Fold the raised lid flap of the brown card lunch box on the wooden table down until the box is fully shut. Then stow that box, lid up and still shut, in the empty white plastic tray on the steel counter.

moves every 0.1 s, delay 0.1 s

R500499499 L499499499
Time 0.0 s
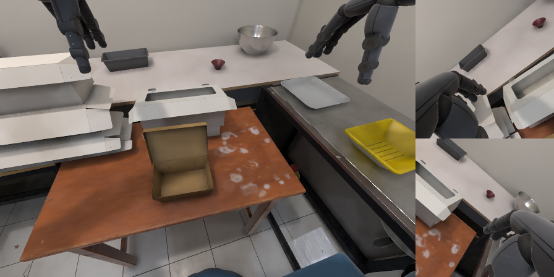C547 R563535329500600500471500596096t517487622i529606624m506607625r482607621e633505260 L446531330500600500529500404096t517513622i529394623m506393625r482393621e394510262

Rt500499499i500502499
Rt500492497i501509496m500505498r500502499
R499498498t500485492i502517490m500512492r499509495
Rt500480487i502521484m500520486r498516490 L500498498
Rt500485489i502516487m500514489r498517488
Rt500491492i501510490m500511491r499510492
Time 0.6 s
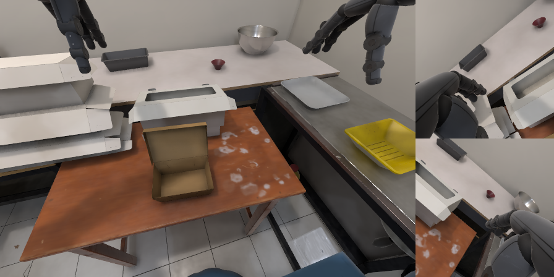C547 R563535329500600500471500596096t517469612i531624613m506623614r481619614e633505260 L446531330500600500529500404096t517513622i529394623m506393625r482393621e394510262

Ri501504496m500506495r499507493
Rr499506495
Rt501500500i500498502m500500501r500502499
R502505498500500502500t500506504i499492506m500493506r501492507 L495499498500503500500
R505515498499500506500t500509508i499488509m500488509r501489509 L489499496499507500500
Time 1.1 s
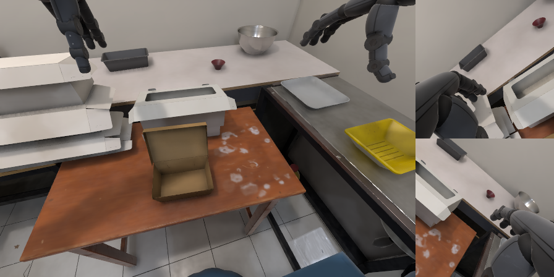C547 R563536329500600500471500596096t517464607i532629608m506630609r480629606e634507261 L446531330500600500528500404096t517513622i529394623m506393625r482393621e393510261

R505519498498500507500t500511509i499494505m500494505r501494504 L488499495498508499500
R503516498498500506500t500504505i499495504m500495504r500496503 L491499496498506499500
R502513497498500505500t500502502 L492499497499505500500
R503512497498500505500t500501500 L493499497499505500500
R503512498499500505500t500502499i500497502m500496502r500497502e502554523 L494499497499504500500
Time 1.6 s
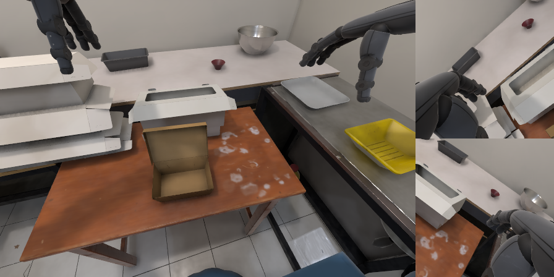C547 R565545328488599496472500596096t517475617i530618616m506619617r481619614e639527265 L441531328500600497516497401096t517513622i529394623m506393625r482393621e389513258

R501512498499499504500t500500499i500499500m500499500r500499500e493571535 L494499497499504500500
R500515497498499505500i500501500e481578538 L493499497499505500500
R496527496496500510500r500501499e477580523 L487498496498508500500
R488535495496501513500m500501500e478569506 L483498494497511499500
R476531495497502506500e488532502 L484499494498510499500
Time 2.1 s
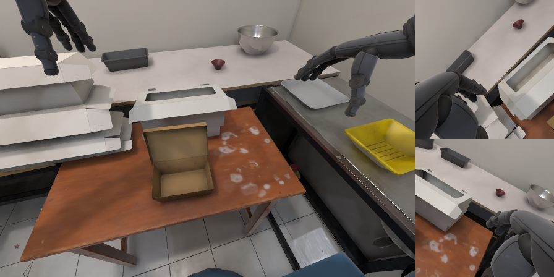C547 R564554328475597493471499596096t517477616i530618617m506618617r481618614e632561279 L437531327500600494506494400096t517513622i529394623m506393625r482393621e386514256

R465521495498502498500e497492510 L488499496499507500500
R461512495499502495500e495478521 L493498496499505500500
R463507496500502496500e483487531
R464502497500501496500
R459502497500501495500
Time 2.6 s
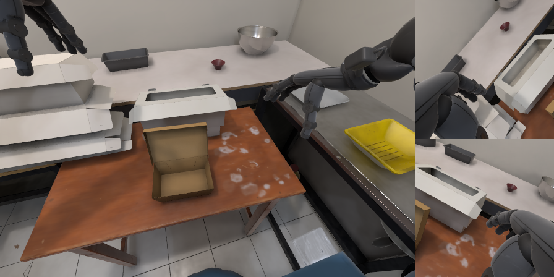C547 R544565326475596491475503597096t517477617i530618617m506619618r481618614e622565292 L432531326500600492494492401096t517513622i529394623m506393625r482393621e383517254

R451502496500501494500e448499549
R446502495501501494500e447487546
R445502495501502494500e449477540
R446503495500502494500e449472533
R446503495500502494500e449469527
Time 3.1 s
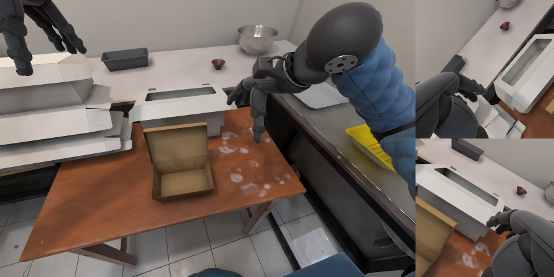C547 R517567324486599491478506597096t517477617i530618617m506619618r481618614e594556315 L432531325500600491494491401096t517513622i529394623m506393625r482393621e383516253

R446503495500501494500e448467521
R446503496500501494500e448465515
R448503496500502495500e449463509
R451503496500502495500e451462503
R459503497500501496500e460469499
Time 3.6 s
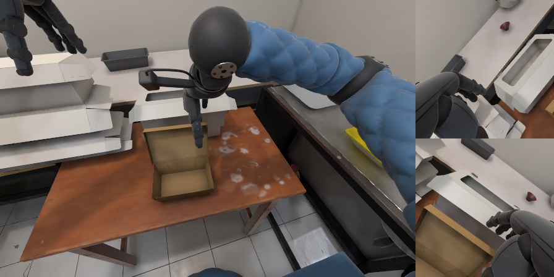C547 R488570322498600491482508598096t517477617i530618617m506619618r481618614e565535322 L432531325500600491494491401096t517513622i529394623m506393625r482393621e383516254

R470501497500500498500e470475496
R484500498500500499500e483486497
R495499499
R500499499
hold
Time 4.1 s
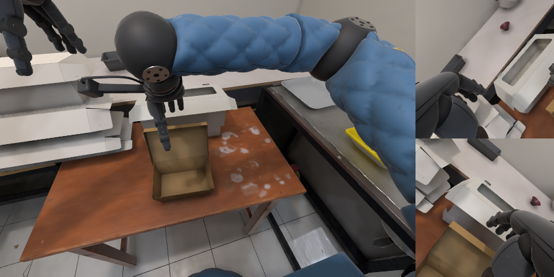C547 R477571322502600492484509598096t517477617i530618617m506619618r481618614e556528321 L432531325500600492494492401096t517513622i529394623m506393625r482393621e383516254

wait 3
R502498499 L502498499
hold
R501498499
L501498498
hold
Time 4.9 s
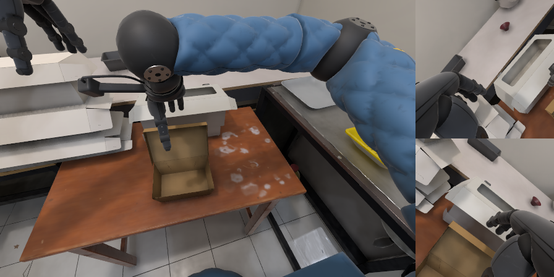C547 R477570321502600491483509598096t517477617i530618617m506619618r481618614e556528321 L432531325500600492494492401096t517513622i529394623m506393625r482393621e384516254

R501501499
R501511499
R501522499
R501528499
R501528497
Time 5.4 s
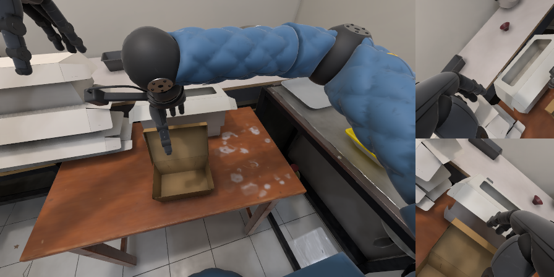C547 R477577321502600491483509598096t517477617i530618617m506619618r481618614e556533322 L432531325500600492494492401096t517513622i529394623m506393625r482393621e384516254

R502521488497500500500
R504511477495500499500e498507500
R506501469494500499500e498501500
R506497465494500499500e496492499
R506500464495500499500e494488499
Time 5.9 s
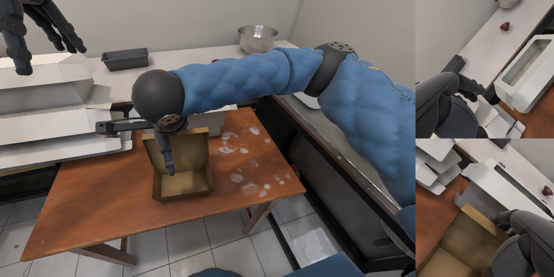C547 R479585311503599484484516597096t517477617i530618617m506619618r481618614e555535322 L432531325500600492494492401096t517513622i529394623m506393625r482393621e383516254

R507504464495500499500e493495499
R507511466495500499500e493506500
R505516470496500499500e491503499
R505520475496500499500e493500499
R504521481496500500500e496506500
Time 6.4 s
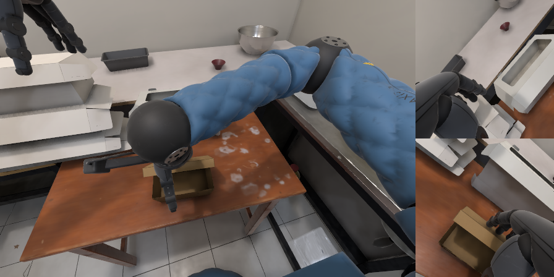C547 R482591293504597476484524596096t517477617i530618617m506619618r481618614e550534321 L432531325500600492494492401096t517513622i529394623m506393625r482393621e384516254

R503520487496500500500
R502519492497500499500
R501518495498500499500
R501515496498500500500 L501498499
R501508498
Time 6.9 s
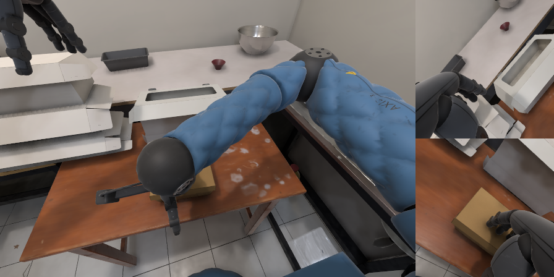C547 R483602287505595470484530594096t517477617i530618617m506619618r481618614e549541321 L432531325500600492494492401096t517513622i529394623m506393625r482393621e384516254

R501500500
R500492504
R499485512501500500500
R498489526504500501500
R497497537506500501500e515494502
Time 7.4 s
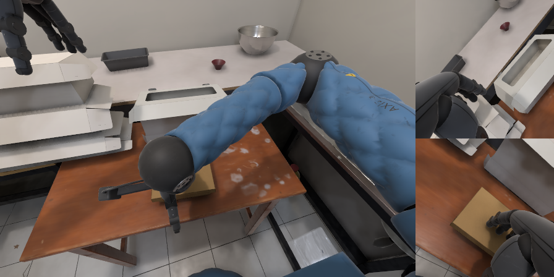C547 R482600291505596471484529594096t517477617i530618617m506619618r481618614e551538321 L432531325500600492494492401096t517513622i529394623m506393625r482393621e384516254

R497501541506500501500e515496502
R497501538506500501500e513499502
R498501529505500501500e508501501
R498500520503500501500e504500500
R499499509
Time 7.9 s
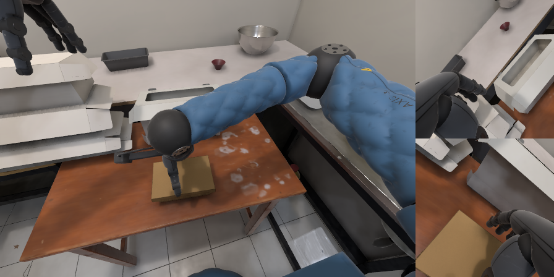C547 R480601311504598480484520597096t517477617i530618617m506619618r481618614e556537322 L432531325500600492494492401096t517513622i529394623m506393625r482393621e384516254

hold
hold
R501509499501500500500
R501518499
R502520495
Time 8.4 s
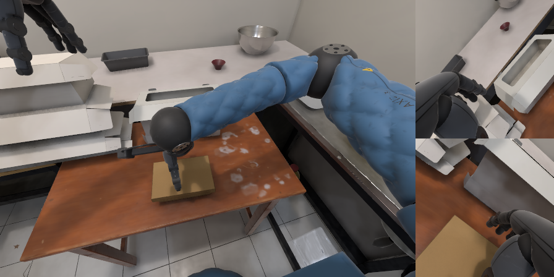C547 R480604313504598482483519597096t517477617i530618617m506619618r481618614e556540322 L432531325500600492494492401096t517513622i529394623m506393625r482393621e384516254

R502516492
R502510492503500501500
R501505495505500501500
R501503497507500501500
R501503497507500501500
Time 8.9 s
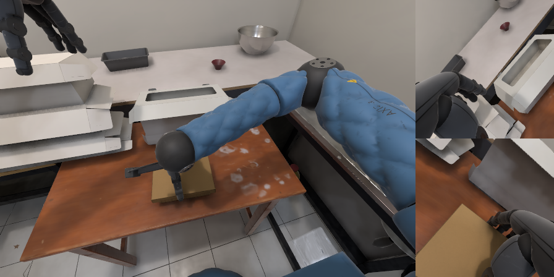C547 R481611310502599487483513598096t517477617i530618617m506619618r481618614e554543322 L432531325500600492494492401096t517513622i529394623m506393625r482393621e384516254

R501502497507500501500
R501502498507500501500
R501502498506500501500
R501502499504500501500
R501501499502500501500
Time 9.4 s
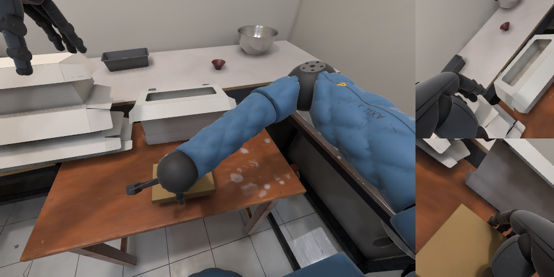C547 R481613310500600499483501599096t517477617i530618617m506619618r481618614e551545321 L432531325500600492494492401096t517513622i529394623m506393625r482393621e384516254

hold
hold
Rt500505502i499491504m500495503r500496503
hold
Ri499495503m500495503r500496503
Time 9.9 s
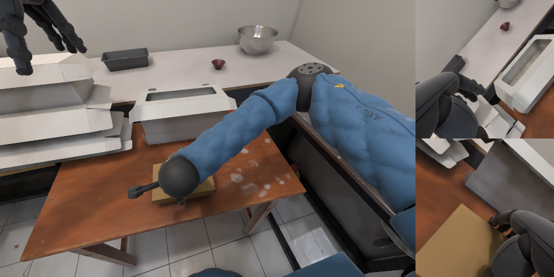C547 R481613310500600500483500599096t517479617i530614619m506616619r481616616e551545321 L432531325500600492494492401096t517513622i529394623m506393625r482393621e384516254

Rt500498499i500501500m500495503r501495503
Rt500505502i500496501m500499500r501495503
Rt500519506i499488504m500496500r500497501
Rt500533507i499481505m500493500r500495501
Rt500536506i499481505m500492501r500494502
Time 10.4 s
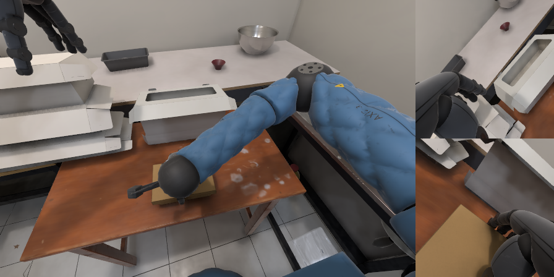C547 R481613310500600500483500599096t517480618i530613619m506611621r481612618e551545321 L432531325500600492494492401096t517513622i529394623m506393625r482393621e384516254

Rt500535506i499479506m500491502r500495502
Ri499479506
Ri499479506r500494502
Ri499478506
hold
R501495500e499494500
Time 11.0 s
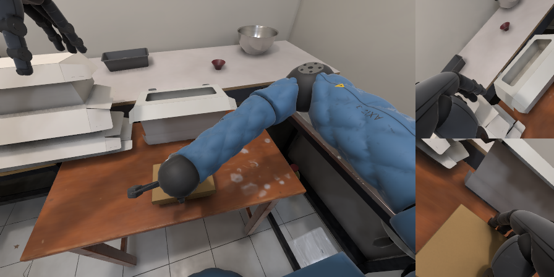C547 R481613310500600500483500599096t517482619i530613619m506611621r481613618e551545321 L432531325500600492494492401096t517513622i529394623m506393625r482393621e384516254

R501487500
R501476500
R503467501
R507462504t501531505i499478506
R512460507e519475500
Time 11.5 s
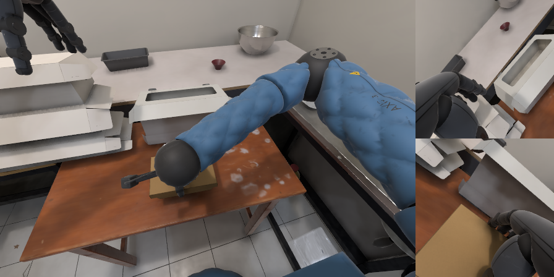C547 R482600311500600500483500599096t517483619i530613619m506611621r481613618e555536322 L432531325500600492494492401096t517513622i529394623m506393625r482393621e384516254

R518461511t501530505i499479506r500494502
R521463514
R521469514t501528505i499479506r500494502
R517476510i499480506r500494502
R511484506t500528505i499480506m500491502r500494502
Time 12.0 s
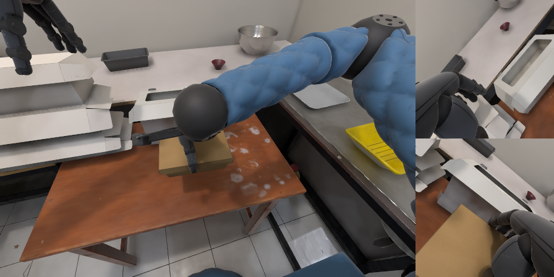C547 R492582318499600500483500599096t518483619i530613619m506611621r481613618e569526321 L432531325500600492494492401096t517513622i529394623m506393625r482393621e383516254

Rt500527505i499480506r500495502
hold
R500499499
hold
R506494501501501500500t499526505i499480506r500494502
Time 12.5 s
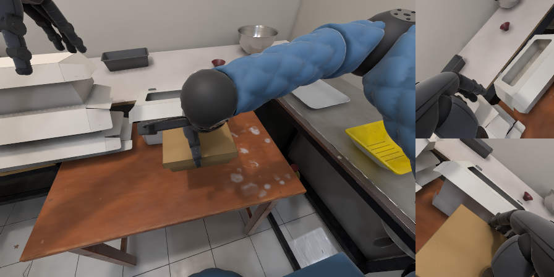C547 R493581318500600500483500599096t518483619i530613619m506611622r481614618e571525320 L432531325500600492494492401096t517513622i529394623m506393625r482393621e384516254

R515486504501502500500e515492496
R525477508500504500500e527488493
R533471511500506500500e534488490
R538470515500507500500
R541473519500507500500t500527505i499479506r500495502
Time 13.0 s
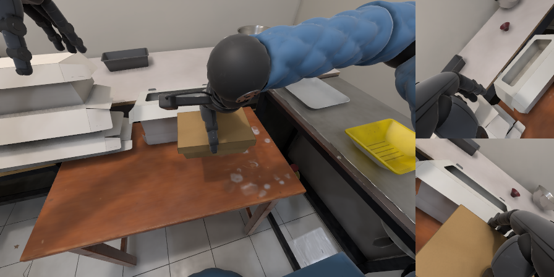C547 R507569324500600501492499600096t517482619i530613619m506611622r481613618e586520316 L432531325500600492494492401096t517513622i529394623m506393625r482393621e383516254

R540479520500508500500
R535486519500511500500
R532491520500514499500
R532495522500516499500e517502492
R536497525500517500500e519503490 L500499499
